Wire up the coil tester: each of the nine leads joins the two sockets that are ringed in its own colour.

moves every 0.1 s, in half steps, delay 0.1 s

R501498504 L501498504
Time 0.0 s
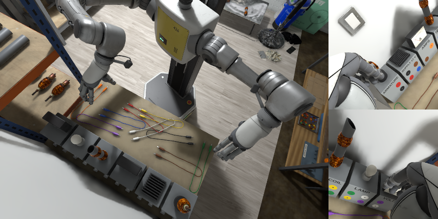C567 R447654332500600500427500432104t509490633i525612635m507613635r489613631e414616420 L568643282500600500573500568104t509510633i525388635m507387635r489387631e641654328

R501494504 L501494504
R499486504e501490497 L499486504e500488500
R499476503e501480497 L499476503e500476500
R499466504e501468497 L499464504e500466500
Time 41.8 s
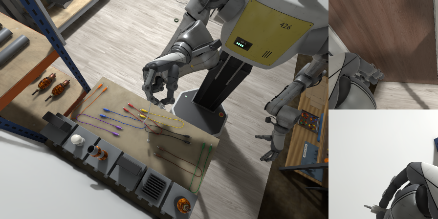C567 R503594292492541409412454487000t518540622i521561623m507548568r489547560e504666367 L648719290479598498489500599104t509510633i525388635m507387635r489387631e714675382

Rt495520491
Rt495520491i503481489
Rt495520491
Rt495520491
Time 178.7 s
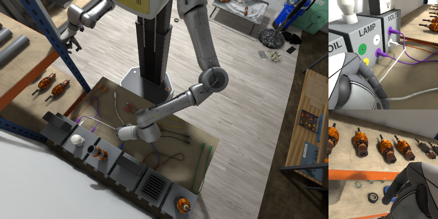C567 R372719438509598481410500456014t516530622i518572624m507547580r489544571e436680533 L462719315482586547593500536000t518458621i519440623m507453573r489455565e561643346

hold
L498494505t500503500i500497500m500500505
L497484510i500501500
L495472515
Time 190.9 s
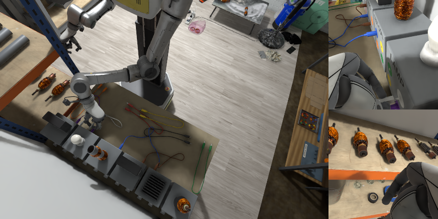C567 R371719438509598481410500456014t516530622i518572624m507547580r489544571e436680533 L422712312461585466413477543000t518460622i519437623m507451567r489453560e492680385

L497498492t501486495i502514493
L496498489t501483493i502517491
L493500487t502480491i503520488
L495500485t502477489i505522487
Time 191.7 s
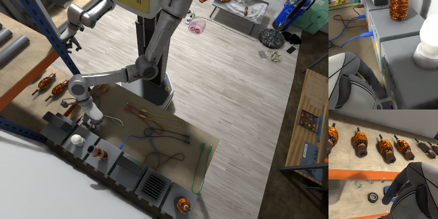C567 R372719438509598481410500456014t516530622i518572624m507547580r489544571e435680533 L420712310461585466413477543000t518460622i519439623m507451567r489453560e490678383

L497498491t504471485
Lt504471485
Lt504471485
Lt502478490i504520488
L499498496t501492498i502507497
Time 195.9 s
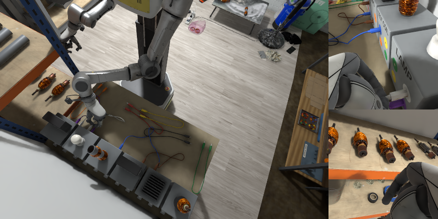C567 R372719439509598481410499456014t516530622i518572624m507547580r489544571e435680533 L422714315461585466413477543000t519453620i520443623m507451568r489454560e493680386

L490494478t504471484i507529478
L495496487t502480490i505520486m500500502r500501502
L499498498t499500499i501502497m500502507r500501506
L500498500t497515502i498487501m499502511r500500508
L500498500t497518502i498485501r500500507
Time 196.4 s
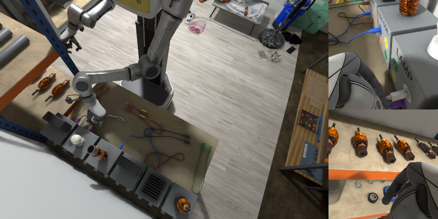C567 R371719438509598481410500456014t516530622i518572624m507547580r489544571e435680533 L422714315460585465413477543000t519455620i520442623m507453572r489455564e493681387

Lt497517502i498485501r500501505
Lt499507501i499494501m500500503r500502504
Lt500501500i500499500
L505494502t500498500i500502500r500501501
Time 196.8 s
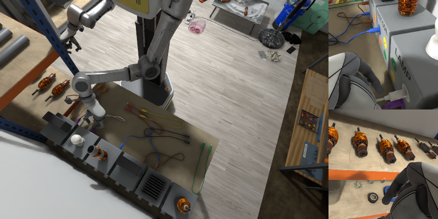C567 R371719438509598481410500456014t516530622i518572624m507547580r489544571e436680533 L422714315461585466413477543016t516472622i518426624m506454579r489456571e493681387

L508484506
L515472512m500499500
L519456523
L525444534e515508507
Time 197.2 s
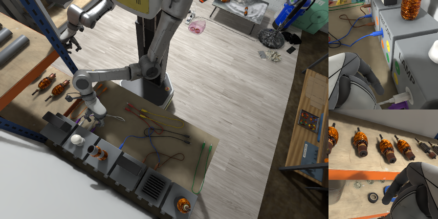C567 R371719438509598481410500456014t516530622i518572624m507547580r489544571e436680533 L424710317461585466413477543013t516470622i518428624m507453580r489457571e494682387

L534444541499506498500e528512507
L543454538496514495500
L550470527495522493500
L552484515495526493500
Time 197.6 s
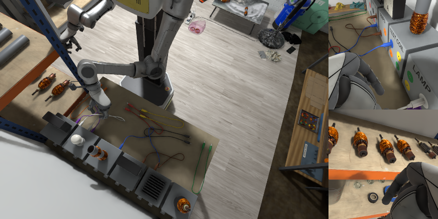C567 R371719438509598481410500456014t516530622i518572624m507547580r489544571e436680533 L431700325460585467416479549013t516470622i518428624m507453580r489457571e500684389

L547494507495524493500
L544498504494522496500
L550500503494526496500e580508491
L563500503494534496500
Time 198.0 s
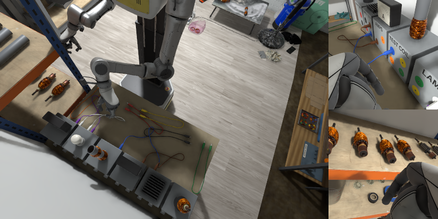C567 R371719438509598481410500456014t516530622i518572624m507547580r489544571e435680533 L440699326458586471425485564013t516470622i518428624m507453580r489457571e513687389

L582500503494542496500
L596500502493550498500e659486499
L603500504494556500500e680468500
L607500502496558501500e688448503
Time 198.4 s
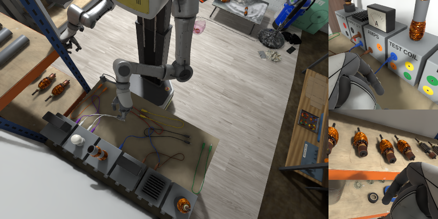C567 R371719438509598481410500456014t516530622i518572624m507547580r489544571e435680533 L457699327453586481448490585013t516470622i518428624m507453580r489457571e538687388

L608502504499558503500e687428508
L605506503499558503500e682406510
L603516504499558503500e668386508
L601526503501556504500
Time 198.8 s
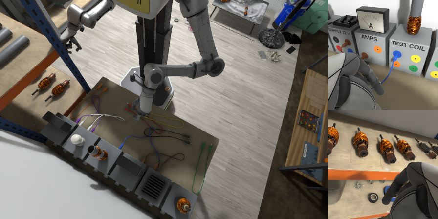C567 R372719438509598481410500456014t516530622i518572624m507547580r489544571e435680533 L478700328448586500487491599013t516470622i518428624m507453580r489457571e576673389

L594540503504552505500
L583550500505548502500
L564558501505538502500
L543558502504528501500
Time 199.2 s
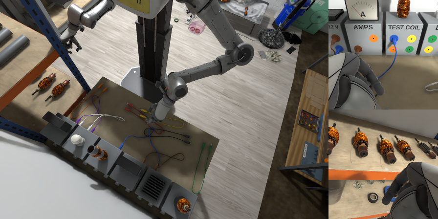C567 R372719438509598481410500456014t516530622i518572624m507547580r489544571e435680533 L496709329451585521523489597013t516470622i518428624m507453580r489457571e600649388

L520550503504516501500
L501536504
L495520504
hold
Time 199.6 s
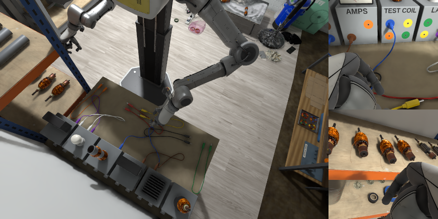C567 R372719438509598481410500456014t516530622i518572624m507547580r489544571e435680533 L499719330453583528533487594013t516470622i518428624m507453580r489457571e602643384

hold
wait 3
L497498503
hold
hold
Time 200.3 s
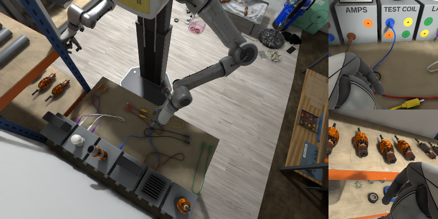C567 R372719438509598481410500456014t516530622i518572624m507547580r489544571e435680533 L499719330453584528532487594013t516470622i518428624m507453580r489457571e601644385

hold
L486494507499504498500
L468492511499508498500
L445490518501510497500
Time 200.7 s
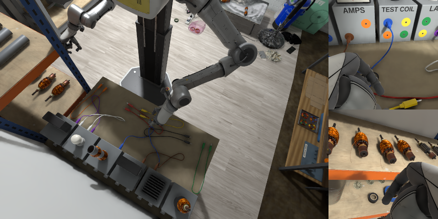C567 R372719438509598481410500456014t516530622i518572624m507547580r489544571e435680533 L497718331454584529534487593013t516470622i518428624m507453580r489457571e601645384

L430492523504512499500
L422496526504516499500e459520455
L426500524503516497500e457520456
L443502518503512497500e463518468
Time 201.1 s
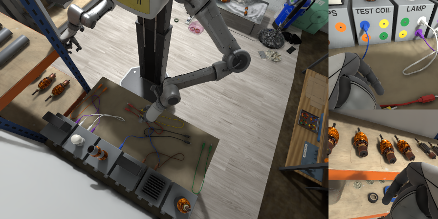C567 R372719438509598481410500456014t516530622i518572624m507547580r489544571e435680533 L483718335458584535542484589013t516470622i518428624m507453580r489457571e594649378

L460502514502508499500e472514482
L480500509e486506490
Le495504498
hold
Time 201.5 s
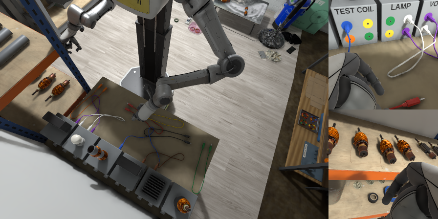C567 R372719438509598481410500456014t516530622i518572624m507547580r489544571e435680533 L476719338460584538546483587013t516470622i518428624m507453580r489457571e588652373

hold
L489502506t500498500i500502500
L477506512t501495500i501505500
L461510522t500492498i501508497m500500499r500500499
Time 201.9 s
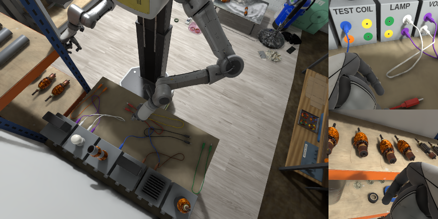C567 R372719438509598481410500456014t516530622i518572624m507547580r489544571e435680533 L475719338460584538546483587012t516469622i518429624m507453580r489457571e588652373

L451514528t500499500i500501500m500500501r500500501
L451520528t500498500i500502500m500500501r500500501
L457526524t501490497i502509497m500500498r500500498
L474528516t500500501i500501500m500499500r500500499
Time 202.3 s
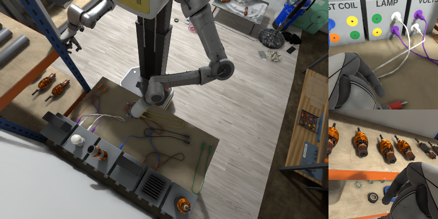C567 R372719438509598481410500456014t516530622i518572624m507547580r489544571e435680533 L466723343460584538546483587006t517465622i518433623m507453580r489457572e581661375

L488528508m500500501
L499526504t499506502m500500502r500500501
L499522504
L501512502
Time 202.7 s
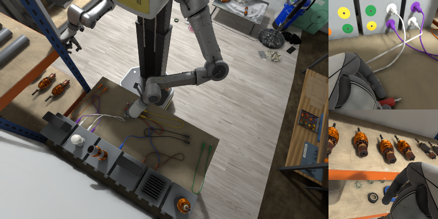C567 R372719438509598481410500456014t516530622i518572624m507547580r489544571e435680533 L463729345460584538546483587005t517465623i518434623m507453581r489457571e577666378

hold
Lt500501500
hold
Lt500499500i500501500
L501504504t500496501i500504501
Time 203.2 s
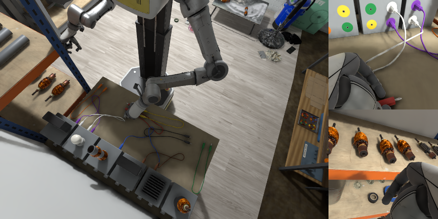C567 R372719438509598481410500456014t516530622i518572624m507547580r489544571e435680533 L463729344460584538546483587005t517465622i518433623m507453581r489457571e577666378

hold
Lt501496500i501505500
Lt500501500i501506500
Lt501493497i502508496m500500498r500500499
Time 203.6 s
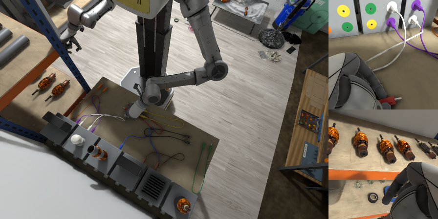C567 R372719438509598481410500456014t516530622i518572624m507547580r489544571e435680533 L463729344460584538546483587000t518461622i519436624m507453580r489457571e577666378

Lt502484494i503515491m500500496r500500497
Lt503476490i504519487
Lt503477490m500500497r500500497
Lt503477490m500500497r500500497
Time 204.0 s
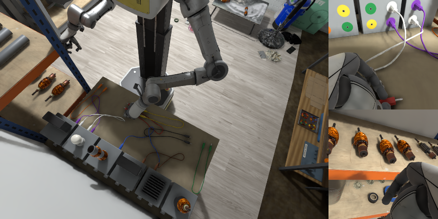C567 R372719438509598481410500456014t516530622i518572624m507547580r489544571e435680533 L463729344460584538546483587000t518461622i520439623m507453577r489457569e577666378

Lt503478490i504519489m500500497r500500497
Lt503478490m500500497r500500497
Lt503478490m500500497r500499497
Lt503478490m500500497r500499497
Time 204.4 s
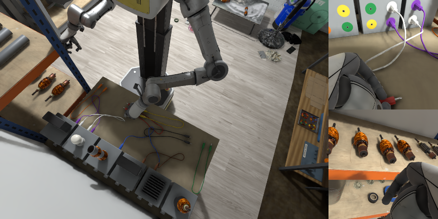C567 R372719438509598481410500456014t516530622i518572624m507547580r489544571e435680533 L463729344460584538546483587000t518461622i519439623m507453574r489457565e577666378

L503502501t503478490m500500497r500499497
L515500495t503478490m500500497r500499498
L529496487t503478490m500499497
L542484481t503477489r500498499
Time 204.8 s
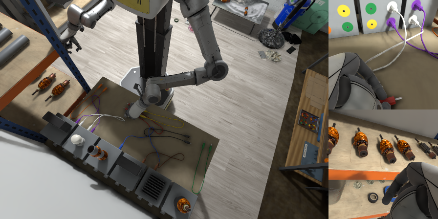C567 R372719438509598481410500456014t516530622i518572624m507547580r489544571e435680533 L464729344460584538546483587000t518460622i519439623m507453570r489455561e577666378

L544472480497500503500t503479490i504517490
L536464483495498504500t502485494i502512494m500499499r500499499
L528462488494496502500t501489495i501508496e530470500
L525452481494490502500t502489495
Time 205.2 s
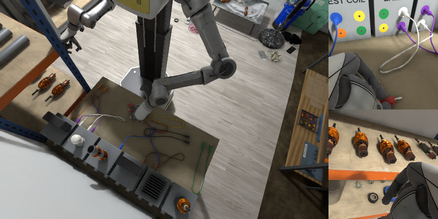C567 R372719438509598481410500456014t516530622i518572624m507547580r489544571e435680533 L472725340459584536546485587000t518460622i519439623m507452568r489453560e584660377

L530446472494484502500t502489495
L535446466494478502500
L533450467496476501500t502487495i502511495
L528458471496478501500t502485494i503513494
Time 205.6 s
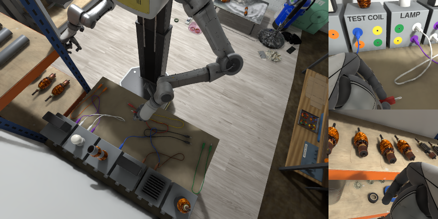C567 R372719438509598481410500456014t516530622i518572624m507547580r489544571e435680533 L478715334455584528537489592000t518460622i519439624m507451567r489454560e590655379

L524464472498480501500t502483492i503515492
L530466466498474501500t502485493i502513493
L537462455498466501500t501489495i500508496
L549464442497458499500t502488495i502509496
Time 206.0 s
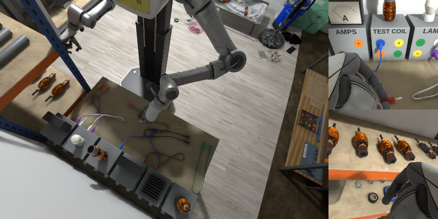C567 R372719438509598481410500456014t516530622i518572624m507547580r489544571e435680533 L484707326450584519521491597000t518460622i519439624m507451567r489454560e593654383

L558468431497450499500t502486494i502511495e500514517
L566480423499444498500t502484493i502514493
L567490419500442500500t503482491i503516491
L566498417500440500500t503480490i504518490
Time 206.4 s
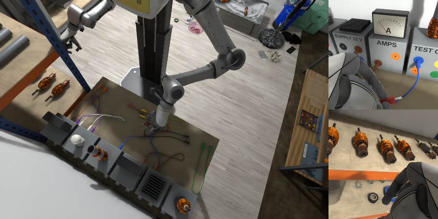C567 R372719438509598481410500456014t516530622i518572624m507547580r489544571e435680533 L495701312447585501488491599000t518460622i519439624m507451567r489454560e593657386

L566502417502440499500t503477489i504519489e462534494
L566510417504440499500t503477489e458532483
L565520415504440501500t503478489e451532477
L564538416506442504500t503478489e443536476
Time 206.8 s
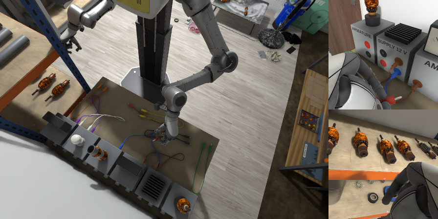C567 R372719438509598481410500456014t516530622i518572624m507547580r489544571e435680533 L509702294450584481449489586000t518460622i519439624m507451567r489454560e586663386

L562552417509442507500t503478489e437532473
L554564424509448507500t503478489e432530471
L542566428507454508500t503478489e433524466
L520560438504470505500t503478489
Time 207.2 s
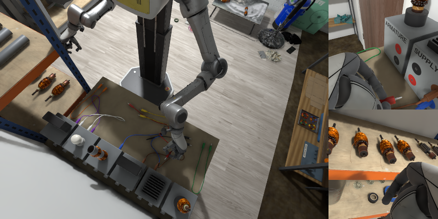C567 R372719438509598481410500456014t516530622i518572624m507547580r489544571e435680533 L522711276456584468422481559000t518460623i519439624m507451567r489454560e575669380

L500548447501482504500t503478489
L488534460t503478489
L484524474t503478489
L489510487499500498500t503478489
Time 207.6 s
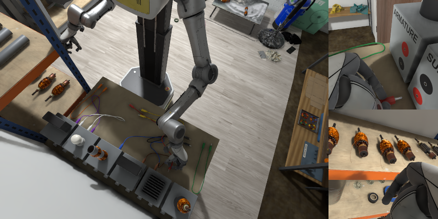C567 R372719438509598481410500456014t516530622i518572624m507547580r489544571e435680533 L524722264458583463414476546000t518460623i519439624m507451567r489454560e563672374

Lt503480490i503517491
Lt502485493i502512494
Lt502489495i501508496
hold
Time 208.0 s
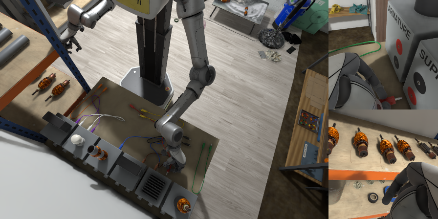C567 R372719438509598481410500456014t516530622i518572624m507547580r489544571e435680533 L523724262458583463414477546000t518460622i520439624m507451567r489454560e561672372

hold
L495496498503500497500
L491494493505500496500
L490492489505500496500
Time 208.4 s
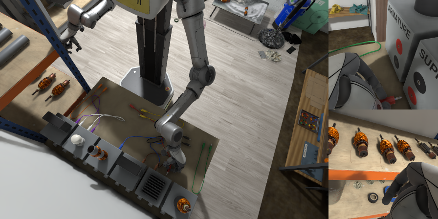C567 R372719438509598481410500456014t516530622i518572624m507547580r489544571e435680533 L523724262459584464414477546000t518460622i519438624m507451567r489454560e560672371

L490494491506500498500
L494496494
L496496495
L497496497
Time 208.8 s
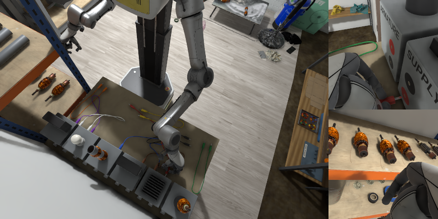C567 R372719438509598481410500456014t516530622i518572624m507547580r489544571e435680533 L521723260460586467414477545000t518460622i519438624m507451567r489454560e558670368

L496496495
L496496495
L496498495
hold
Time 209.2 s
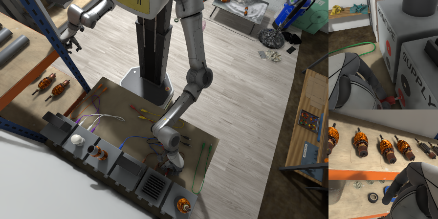C567 R372719438509598481410500456014t516530622i518572624m507547580r489544571e435680533 L520723258460586467414477545000t518460622i519438624m507451567r489454560e556670367

hold
Lt503487494i502510496
Lt503485493i502512495
Lt503483492i503514493
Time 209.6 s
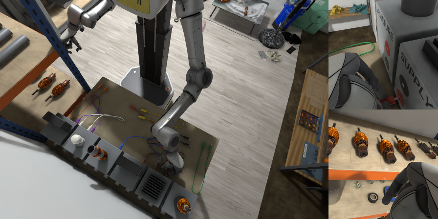C567 R372719438509598481410500456014t516530622i518572624m507547580r489544571e435680533 L520723258460586467414477545000t518460622i519438624m507451567r489454560e556670366

Lt503478489i503519490m500500501
L497496499t505471484i505526484
L494496496t505471483i504527482
L493496492t505470482
